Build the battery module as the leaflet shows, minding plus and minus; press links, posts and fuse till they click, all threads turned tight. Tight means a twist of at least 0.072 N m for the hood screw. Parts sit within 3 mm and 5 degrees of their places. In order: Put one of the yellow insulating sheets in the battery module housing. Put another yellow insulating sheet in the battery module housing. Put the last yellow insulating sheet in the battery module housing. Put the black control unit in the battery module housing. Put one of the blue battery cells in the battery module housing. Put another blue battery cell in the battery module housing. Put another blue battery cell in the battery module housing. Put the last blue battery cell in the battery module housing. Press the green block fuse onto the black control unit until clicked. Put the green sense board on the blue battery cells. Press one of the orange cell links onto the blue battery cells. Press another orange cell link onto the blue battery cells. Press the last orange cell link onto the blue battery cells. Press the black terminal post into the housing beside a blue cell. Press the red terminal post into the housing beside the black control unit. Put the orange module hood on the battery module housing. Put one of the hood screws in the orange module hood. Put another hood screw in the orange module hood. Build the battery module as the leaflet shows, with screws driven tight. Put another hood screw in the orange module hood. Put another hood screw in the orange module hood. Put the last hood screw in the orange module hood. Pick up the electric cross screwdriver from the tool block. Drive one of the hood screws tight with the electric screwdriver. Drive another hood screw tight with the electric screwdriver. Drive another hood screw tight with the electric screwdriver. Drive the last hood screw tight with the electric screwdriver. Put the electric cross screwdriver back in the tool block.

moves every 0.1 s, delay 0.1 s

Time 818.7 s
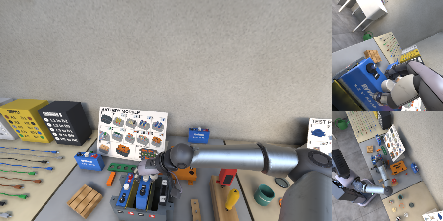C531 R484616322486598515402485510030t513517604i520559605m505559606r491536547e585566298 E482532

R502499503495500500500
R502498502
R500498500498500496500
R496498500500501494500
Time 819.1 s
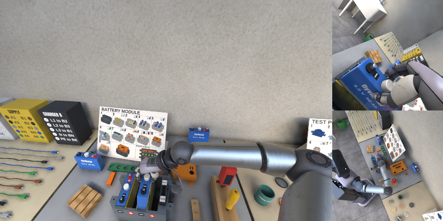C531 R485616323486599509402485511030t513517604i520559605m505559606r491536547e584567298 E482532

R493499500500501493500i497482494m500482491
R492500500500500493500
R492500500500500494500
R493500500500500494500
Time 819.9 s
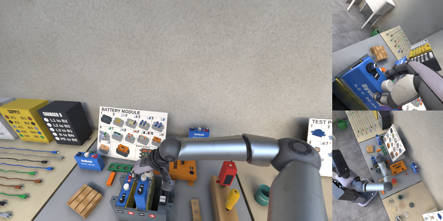C531 R482618324499600508401498511030t513517604i519559605m506559606r491536547e577562303 E482532

hold
R499506499500500500500
R499515499500500499500
R499524499
R499528499
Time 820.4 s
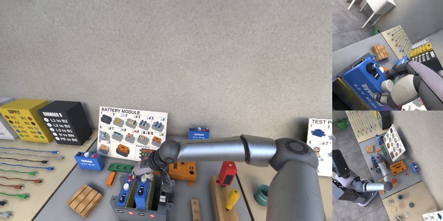C531 R482622324500600508401499511030t513517604i519559605m506559606r491536547e576563304 E482532

R499529498
R499528498
R499523498e497512504
R499516498e498510503
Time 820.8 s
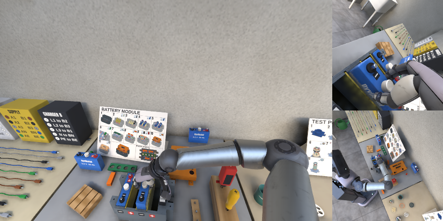C531 R481633324500600508401499511030t513517604i518559605m506559606r491536547e574566305 E482532

R499508498e498508502
Re498501501
hold
hold
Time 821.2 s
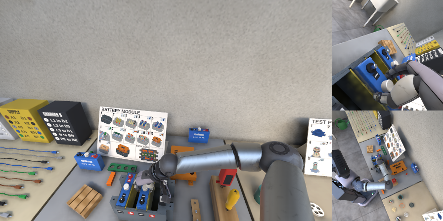C531 R481637324500600508401499511030t513517604i518559605m506559606r491536547e574569306 E482532

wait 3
R500496498500501500500
R500495498
Ri500483495
R499496498500500500500
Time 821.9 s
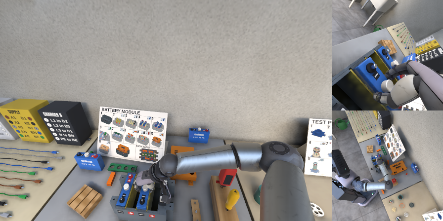C531 R482637324500600508401499511030t513517604i518559605m506559606r491536547e574568306 E482532

R499496498
hold
hold
Rt502532489i497485496m498483493
Rt501526492i498488497m498486494
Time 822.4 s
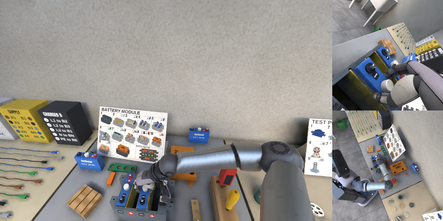C531 R481637324500600507401499511030t513517604i521559605m507559606r491536547e574568306 E482532

Rt501522494i498490498m498488495
Rt500519496i499491498m499489496
Rt500517496i499492498m500491496
R499499499t500512498i500494499m500493498
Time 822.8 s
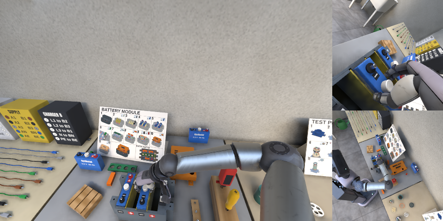C531 R481637324500600507401499511031t513516605i520560606m505559606r491536547e574568306 E482532

Rt500505499i500498499m500498499
Rt500500499i500501500m499501500
Rt500498499i500503500m500504500
Rt501494500i500506501m500506501
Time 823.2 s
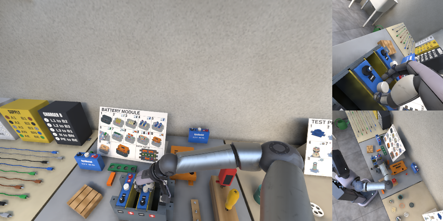C531 R481636324500600508401499511028t512518604i520558605m505558605r491536547e573568307 E482532

R500501499t501494500i500506500m500506500
Ri500504500r500499503
Rt500499501m500502500r500499504
Rt499501501r500499504
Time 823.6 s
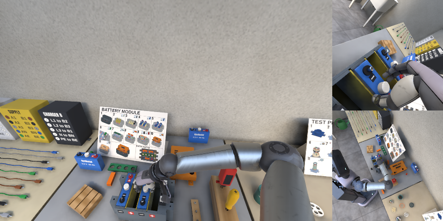C531 R481637324500600507401499511041t513512604i520565605m505565605r491536548e573568307 E482532

Rt499502500r500499505
Rt500502500i500499500
Rr500499503
Rt500501500
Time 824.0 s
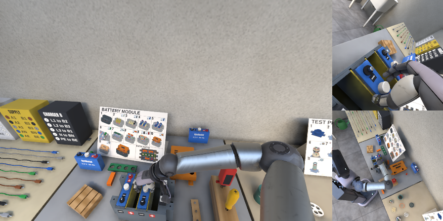C531 R481637324500600507401499511040t513513605i520565605m505565606r491534554e574568307 E482532

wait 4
R499500500
hold
hold
hold
R499490499
R499480499t500497500i500504500m500503500
R499473499498500500500
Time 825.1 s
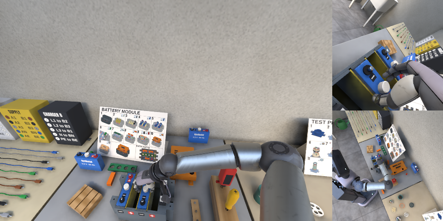C531 R481636324500600507401499511039t513514605i520564605m505565606r491533555e573568307 E482532

R499473499496500500500t500496500i500504500m500503500
R500476500494500500500t500496500i500504500m500504500
R499479500494500500500m500503500
R500486500
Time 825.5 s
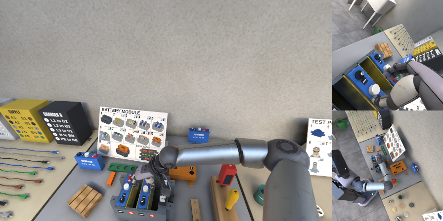C531 R481628324500600504401500511046t513510605i520569605m505569606r491533555e574565306 E482532

R499492499
hold
hold
hold
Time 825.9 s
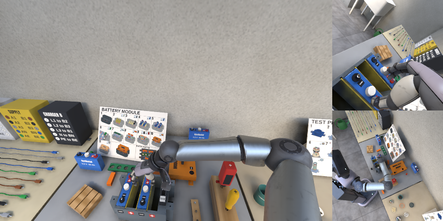C531 R481624324500600500401500511050t512508605i520571605m505571605r491533555e575564305 E482532

hold
B501504500
B504510500
B508519500
B511526501
B514533501
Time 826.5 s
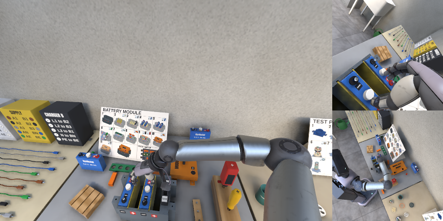C531 R481624324500600500401500511050t512508605i520571605m505571605r491533555e573564305 E482532

B517540501
B520546501
B522552501
B524556501
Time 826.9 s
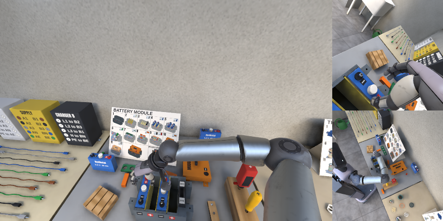C531 R481624324500600500401500511050t512508605i520571605m505571605r491533555e574564305 E482532

B525560501
B526563501
B528566501
B529568502
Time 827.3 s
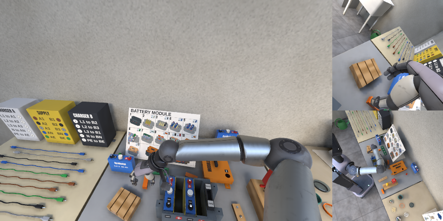C531 R481624324500600500401500511050t512508605i520571605m505571605r491533555e574564305 E482532

B529569502
B528569502
B528567501
B528565501
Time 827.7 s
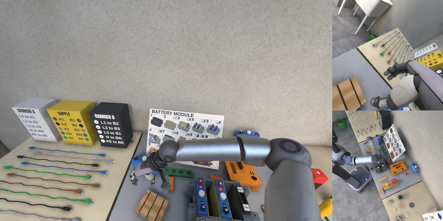C531 R481624324500600500401500511050t512508605i520571605m505571605r491533555e575564305 E482532

B527562501
B525559501
B522554501
B520549501
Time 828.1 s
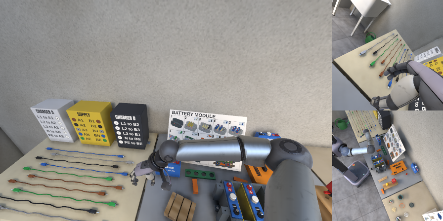C531 R482624324500600500401500512050t512508605i520571605m505571605r491533555e575564305 E482532

B518543501
B516537501
B513530501
B510523501
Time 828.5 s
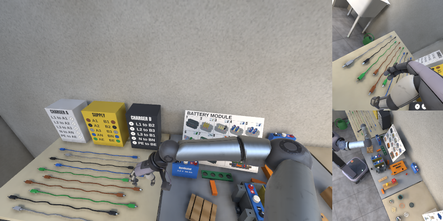C531 R482624324500600500401500512050t512508605i520571605m505571605r491533555e575564305 E482532

B506515500
B503508500
hold
hold
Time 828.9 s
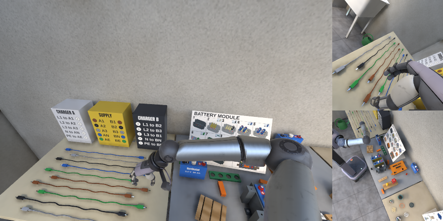C531 R482624324500600500401500512050t512508605i520571605m505571605r491533555e576564305 E482532

hold
hold
hold
E496502
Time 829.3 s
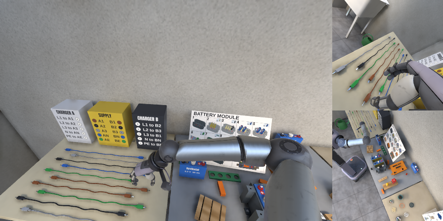C531 R481624324500600500401500512050t512508605i520571605m505571605r491533555e575564305 E482532

E476513
E446530
E415547
E398556
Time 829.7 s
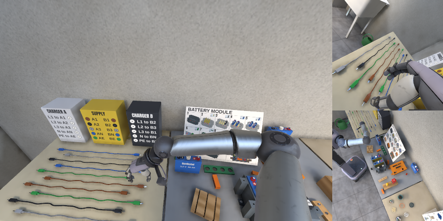C532 R477624323500600500400500507050t512508605i520571605m505571605r491533555e571564308 E480533

E402553
E428539
hold
hold
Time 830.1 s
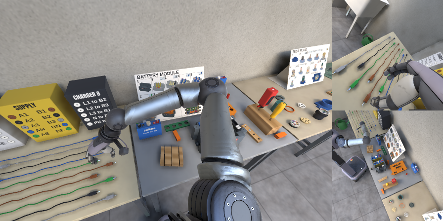C545 R444620309500600500405500468050t512508605i520571605m505571605r491533555e536560331 E457546

hold
hold
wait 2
R501499500500501500500
R505500508500508500500
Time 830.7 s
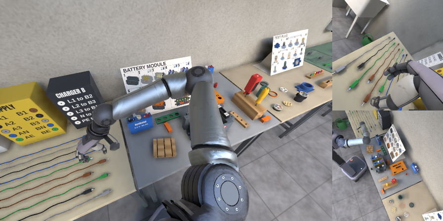C548 R437619303500600500409500460050t512508605i520571605m505571605r491533555e527559335 E452549

R510500519500516500500
R518501534500528500500
R524501545500537500500
R528501552500543500500e542510495
